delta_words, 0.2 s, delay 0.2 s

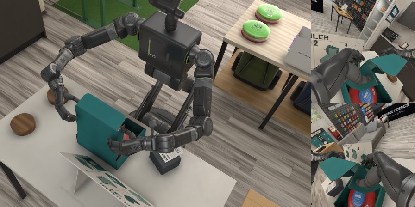R -236 1101 809, 86 44 -27, -31 1 -95, 57, tips 15 11 124, 21 83 126, 4 83 125, -13 83 122, -27 85 109. L -54 1100 690, -60 43 68, 75 0 66, 57, tips 15 -11 124, 21 -83 126, 4 -83 125, -12 -83 122, -28 -85 109. Base. Camera 1378, 8 78 62, 99 -10 0

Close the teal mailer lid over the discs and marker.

R right 25 down 15 away 37 tipnear 12 tipleft 7 close 1t504500501i500500500m500499500r500500500l500500500 L right 24 down 15 away 38 tipnear 11 tipleft 7 close 1t503499500i500500500m500500500r500500500l500500500 B500500500
